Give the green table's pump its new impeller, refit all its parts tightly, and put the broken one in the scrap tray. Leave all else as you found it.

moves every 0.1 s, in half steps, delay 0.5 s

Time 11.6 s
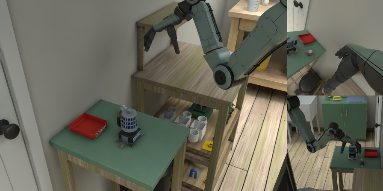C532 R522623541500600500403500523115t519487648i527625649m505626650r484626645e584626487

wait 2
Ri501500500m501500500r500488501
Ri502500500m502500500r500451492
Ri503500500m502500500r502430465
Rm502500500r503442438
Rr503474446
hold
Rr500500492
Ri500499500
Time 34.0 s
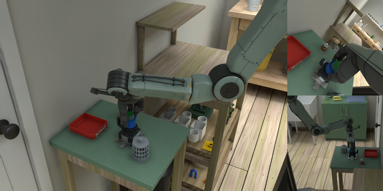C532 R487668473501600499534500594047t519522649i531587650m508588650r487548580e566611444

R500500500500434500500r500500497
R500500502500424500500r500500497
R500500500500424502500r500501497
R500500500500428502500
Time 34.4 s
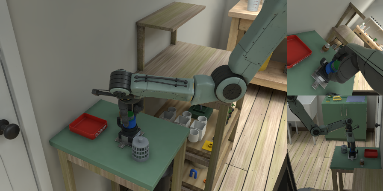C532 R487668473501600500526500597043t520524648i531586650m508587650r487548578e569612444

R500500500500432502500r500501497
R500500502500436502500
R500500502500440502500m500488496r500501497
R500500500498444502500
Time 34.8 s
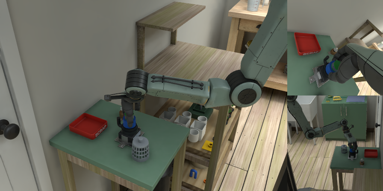C532 R487668473501600500478501598042t519524648i531585650m508586649r487548573e583617444

R500500502498446502500
R500500502500446502500t502526494r500502499
R500500500500446500500
R500500502500446500500
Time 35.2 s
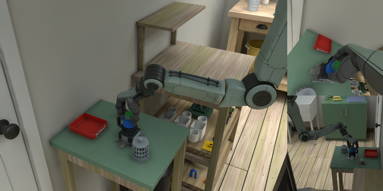C532 R487668473501600500427501569042t519524648i531585650m507586650r486550569e597619446

R500500502498446500500
R500500502498446500500
R500500502498444500500
R500500502500440500500
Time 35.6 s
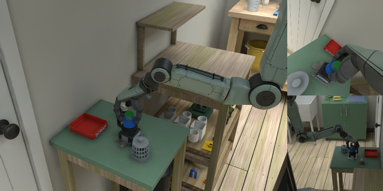C532 R487668473500600500407500537042t519524648i531585650m508586649r486551567e600619446

R500500502500436500500
R500500502498432500500
R500500502498426500500
R498500502498422500500
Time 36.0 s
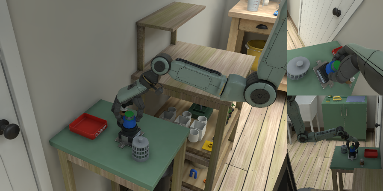C532 R487668473500600500400500496042t520524649i531585650m508586649r486552567e597619449

R498500502498418498500
R498500500500418498500
R498500500500428498500
R498500502498442498500
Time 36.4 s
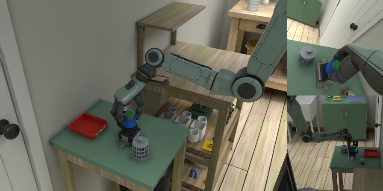C532 R487668473500600500414500450042t520524649i531585650m508586649r486552567e588617455

R498498502498460498500
R498498500500478498500
hold
R500500500498498500500
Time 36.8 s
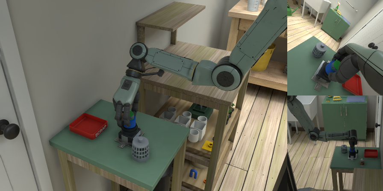C532 R487668473500600500459500409042t520524649i531585650m508586649r486552567e572611463

hold
R498500500500500498500
hold
hold
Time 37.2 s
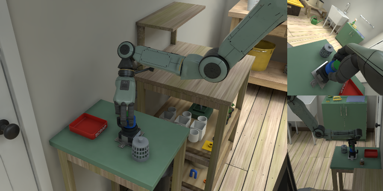C532 R487668473500600500490500401042t520524649i531585650m508586649r486552567e562606467

R500498500t500517497i498492498m500492498
R500498500500502500500t500504500i500498500m500498500
R498498500500504500500t500499500i500501500m500501500
R500498500500504500500
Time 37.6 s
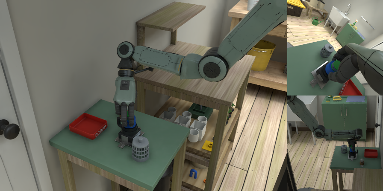C532 R487668473500600500490500400042t520524649i531585650m508586649r486552567e562606467

R500498500500508500500t500500499i500501500
R500500500500514500500t500499500m500501500
R500500500500526500500t500497500i500504500m500504500
R500500500500542498500t500496500i500506500m500505500r500498505
R502500500500558498500t500498500i499505500r500497508
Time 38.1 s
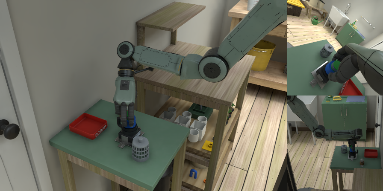C532 R487668473500600500489500401045t520522649i532586650m508587650r486552567e563606467

R502498500500570500500t499500500i499502500r500497508
R502498500500578502500r500499506
R500500500500580502500r500499505
R500500498500576500500
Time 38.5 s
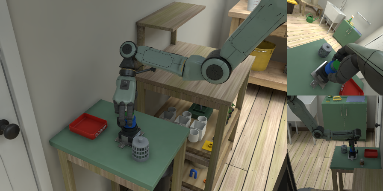C532 R487668473500600500477500403049t520520649i532588650m508589650r486552567e566608466

R500500498502572500500r500500502
R500500500502568500500
R500500500502562500500
R500500500502558500500
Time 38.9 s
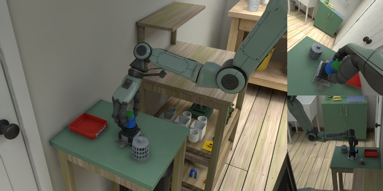C532 R487667473501600499432500427055t519519649i531593650m508592650r487549576e580614460

R500502500502556500500
R500502500502556500500
R500500500502556500500
R500500500502554500500
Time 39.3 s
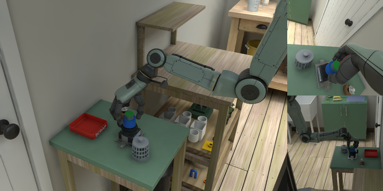C532 R487667473501600499402501481054t519519649i531593650m508592650r487548580e595619450

R500502498500554500500
R500502498500554500500
R500500500500556500500
R500500500500560500500
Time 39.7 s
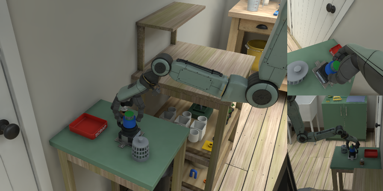C532 R487667473501600499403501525054t519519649i531593650m508592650r487548580e599619447

R498500500500562498500
R498502500500566498500
R500502500500570498500
R500502500500576498500
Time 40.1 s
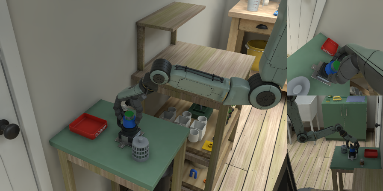C532 R487667473500600499418501558054t519519649i531593650m508592650r487548580e599619446

R498502500500580498500
R498502498500574498500
R500500498500562498500
R502500500498544498500
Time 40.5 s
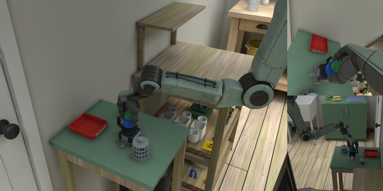C532 R487668473500600499461500592054t519519649i531593650m508593650r487548580e587618445

R502500500498528498500
R500500500498514498500
hold
hold
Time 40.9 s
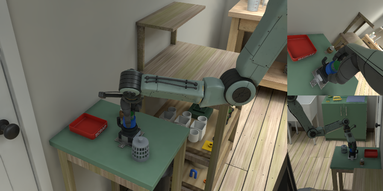C532 R487668473499600500512500599054t519519649i531593650m508593650r487548580e574614444

hold
R500500500500498500500t500503500i500497500m500497500
Rt500505500i500495500m500495500
R502500500500496502500t500505500i500495500m500495500
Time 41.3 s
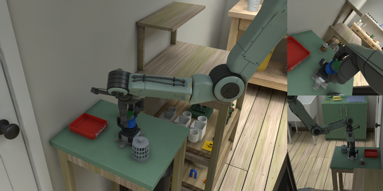C532 R487668473500600500535500594054t519519649i531593650m508593650r487548580e566611444

Rt500504500i500495500m500495500
R500500500500498500500t500499500i500495500m500495500
R500500500500496500500t500503500i500498500m500498500
R500500500500490500500t501514498i499495499m500495498r500500497
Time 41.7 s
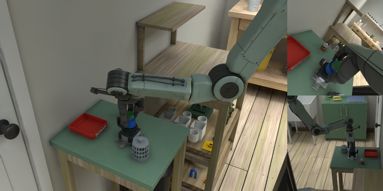C532 R487668473500600500535500594049t519521649i531590650m508590650r487548580e566610444

R500500498500482500500t502524495i499491498m500491497r500500496
R500500498500464500500t502526494i499489497m500489496
R500500500500448500500t501527494i499487497m500487496r500500497
R500500500502432500500t501526494i499486497r500500497
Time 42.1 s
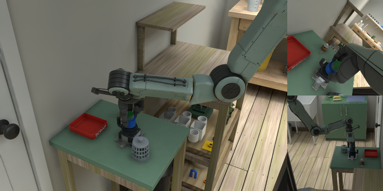C532 R487668473500600500533500595046t519521649i531586650m508586650r487548580e567611444

R500500500500422502500r500500497
R500500500500424502500r500501497
R500500500500430502500i498487497r500501497
R500500500500432502500
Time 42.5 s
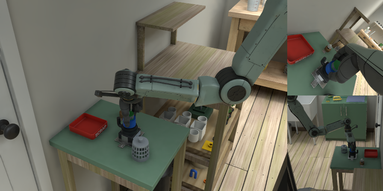C532 R487668473500600499512501599042t520525648i531586650m508586650r487548576e572613444

R500500500500436502500r500501497
R500500500500442502500
R500500500500444502500
R500500500500444500500r500502499
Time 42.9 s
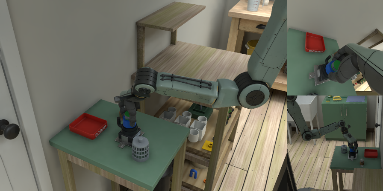C532 R487668473501600500456500590042t520525649i532586650m508586650r487549572e588618445

R500500500500446500500
R500500500500446502500
R500500500500446502500
R500500500500446500500
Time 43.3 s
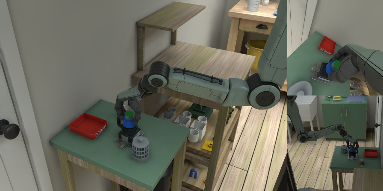C532 R487668473500600500420500559042t520525649i531586650m508586650r487550569e598619446

R498500500500446500500
R498500500500444500500
R500500500500440500500
R500500500500436500500
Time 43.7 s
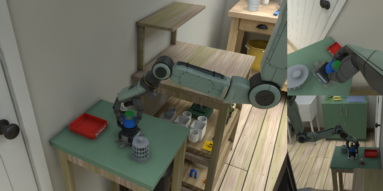C532 R487668473500600500402500521042t519525649i531586650m508586650r486552568e600619447

R500500500500432500500
R500500500498426500500
R498500500498420498500
R498500500500416498500
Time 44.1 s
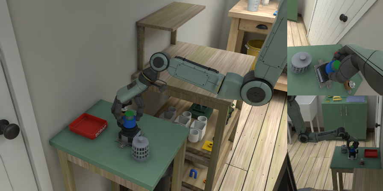C532 R487668473500600500402500478042t520524649i531585650m508586650r486552568e595619450

R500500500500418500500
R500500500500428500500
R500500500500446498500
R500500500500466498500
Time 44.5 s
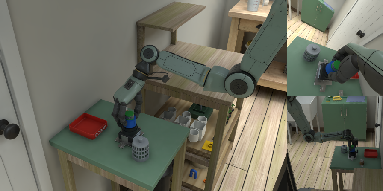C532 R487668473500600500434500425042t520524649i531585650m508586650r486552568e580614460

R500500500500480498500
hold
hold
R500498500t501521495i498490498m500490497
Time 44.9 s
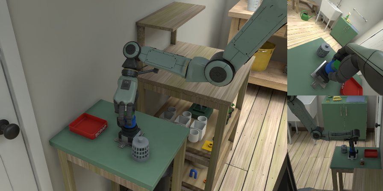C532 R487668473499600500478500402042t520524649i531586650m508586650r486552568e568609465

R500498500500502500500t500508499i499496499m500496499
R500498500500504500500t500499500i501500500m500501500
R500498500500504500500i500501500
R500498500500508500500
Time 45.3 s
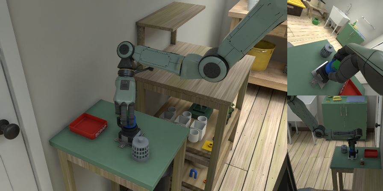C532 R487668473500600500490500400042t520524649i531586650m508586650r486552568e563606467

R500498500498514500500t500499500i499501500m500501500
R500500500498526500500t500498500i500502500m500502500
R500500500500542500500t500496500i500506500m500506500r500499503
R502500500500558500500i500505500m500505500r500498506
R502498500500570500500t500499500i500503500m500503500r500499506
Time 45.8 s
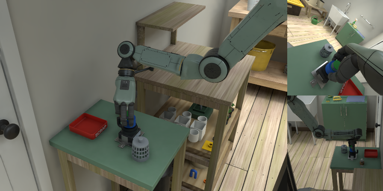C532 R487668473500600500488500401046t520522649i532587650m508587650r486552568e563606467

R502500498500578500500r500499506
R500500498502582500500r500498505
R500500498502576500500r500498505
R500500500500570502500
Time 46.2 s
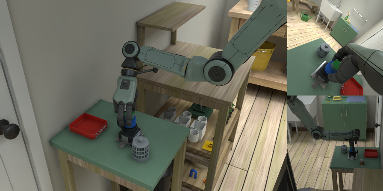C532 R487667473500600500462500407053t520519649i531592650m508592650r487551570e572611464

R500500500500566502500
R500500500502562500500
R500500500502560500500
R500502500502558500500
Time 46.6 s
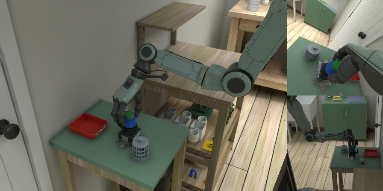C532 R487667473501600500421500439055t520519649i531593650m508593650r487549577e584616457

R500502500502554500500
R500500500500554500500
R500500500500554500500
R500502500502554500500
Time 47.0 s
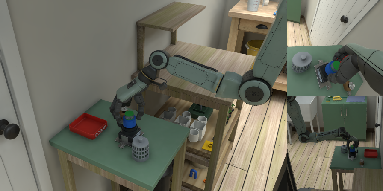C532 R487667473500600499400500492055t520519649i531593650m508593650r487548580e597619449

R500502500502556500500
R500500498500558498500
R498500498500560498500
R498502500500562500500
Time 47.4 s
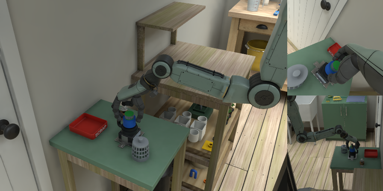C532 R487667473500600499404500529055t520519649i531593650m508593650r487548580e600619447

R500502500500566500500
R500500500500570498500
R498502500498574498500
R498502500498578498500
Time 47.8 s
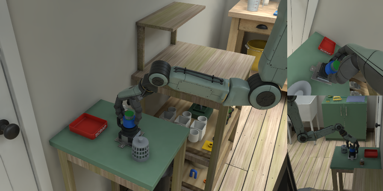C532 R487667473500600500426500567055t520519649i531593650m508593650r487548580e598619446

R500502500500574498500
R500500500500564498500
R500500498498546498500
R500500498498526498500
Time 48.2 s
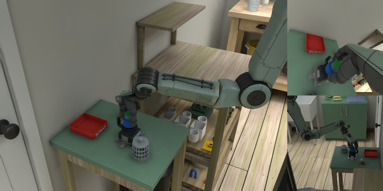C532 R487667473499600500468500595055t520519649i531593650m508593650r487548580e587618445

R500500500500512498500
hold
hold
R500500500498500500500
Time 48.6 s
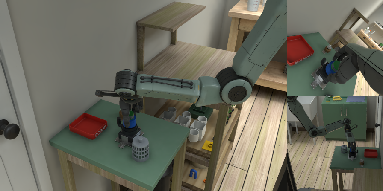C532 R487668473499600500527500596055t520519649i531593650m508593650r487548580e569612444

hold
Rt500501500i500499500m500498500
Rt500505500i500495500m500495500
R502500500500498500500m500494500
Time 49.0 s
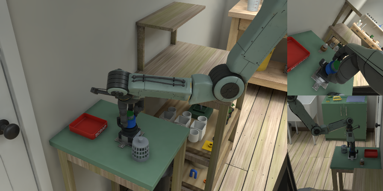C532 R487668473500600500535499594055t520519649i531593650m508593650r487548580e566611444

Rt500505500i500495500m500494500
R500500500500498500500t500499500i500495500m500494500
R500500500500496500500i500495500m500499500
R500500500500496502500t499503500i499499500m500498499
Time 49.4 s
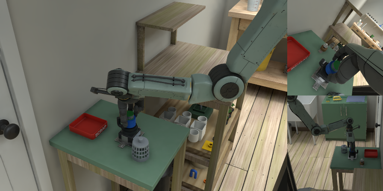C532 R487668473500600500535500594054t520519649i531593650m508592650r487548580e566610444

R500500498500492502500t500514498i499496499m500494498r500500498
R500500498500484500500t501524495i499491498m500489497r500500496
R500500500500468500500t502527494i499488497m500487496
R500500500500450500500r500500496
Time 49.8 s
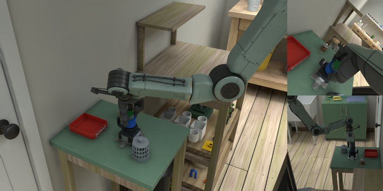C532 R487668473500600500534500594046t520521649i531586650m508586651r487548580e567611444

R500500500500434500500t502526494i498486497m499485495r500500497
R500498500500424502500r500500497
R500498500500424502500r500501497
R500498500500428502500
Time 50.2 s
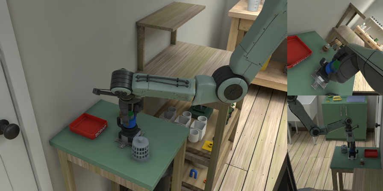C532 R487668473500600499524501597042t520524649i531586650m508586650r487548577e569612444

R500498500500432502500i499487497r500501497
R500498500500436502500
R500498500500440502500r500501497
R500498500500442502500
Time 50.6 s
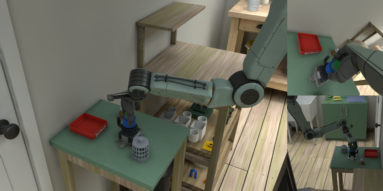C532 R487668473500600499472501596042t520524649i531585650m507585650r487549573e583617444

R500498500500444502500
R500498500500446502500r500501499
R500498500500446502500
R500498500500446500500
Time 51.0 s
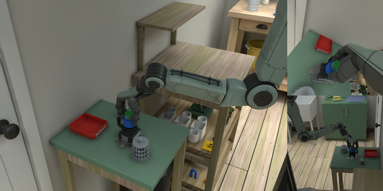C532 R487668473501600500428501570042t520524649i531585650m507585650r487550569e596619446

R500496500500446500500
R500496500500444500500
R500496500500442500500
R500496500500440500500
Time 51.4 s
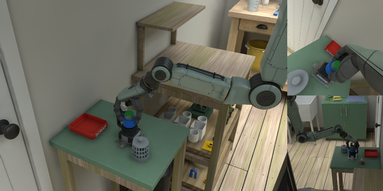C532 R487668473500600500404500528042t520524649i531585650m507585650r487551567e600619447

R500496500500438500500
R500496500500432500500
R500496500498426500500
R500496500498422500500
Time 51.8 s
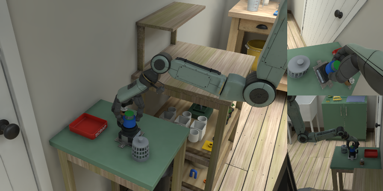C532 R487668473500600500400500491042t520524649i531585650m507585650r487551567e597619449

R502498500500416500500t501527493m500487496
R502500500500416498500
R500500500500426498500
R500500498500444498500
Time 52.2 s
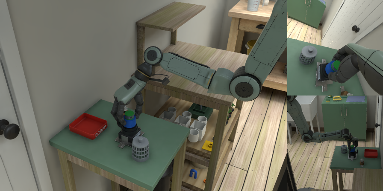C532 R487667473500600500417500444042t520524649i531585650m507585650r487551567e588617455

R502500498500464498500
R502498500500480498500
R502500500500492498500t501525494i498488497
Rt501519496i498491498m501490497
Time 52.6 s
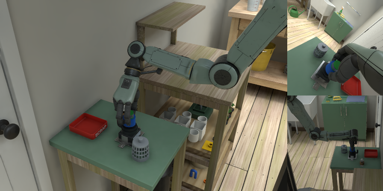C532 R487667473499600500466499406042t520524649i531585650m507585650r487551567e572611464

hold
Rt501522496i499490498m500489497
R500494500t502526494i499488497m499487496
R500480500t502527493i498487497m499486495
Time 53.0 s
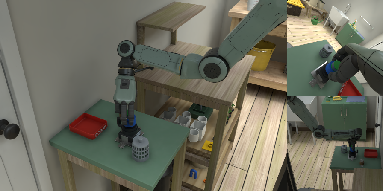C532 R487667473499600500490500400042t519524649i531585650m507585650r487551567e562606467

R502468500t502525494i498488497m500487496
R504462499
R512466500500502500500t502527494i498487497m500486496
R526480502500506500500
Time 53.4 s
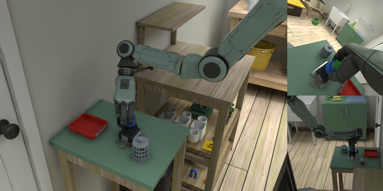C532 R487667473500600500490500400042t519524649i531585650m508586650r487551567e562606467

R542500504500510500500
R558524504500516498500t502525494i499488497m500487496
R568544504500518498500
R570558504500520500500t503527493i499487497m500486495
